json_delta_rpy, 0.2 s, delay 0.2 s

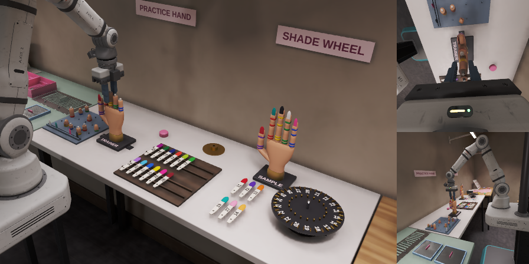R 503 81 986, 0 0 -100, 100 1 0, 27. Base. Camera -357 -896 1558, 72 49 -49, 58 -82 4

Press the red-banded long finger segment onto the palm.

{"arm": {"position": {"x": 0.1, "y": 2.9, "z": 30.2}}}
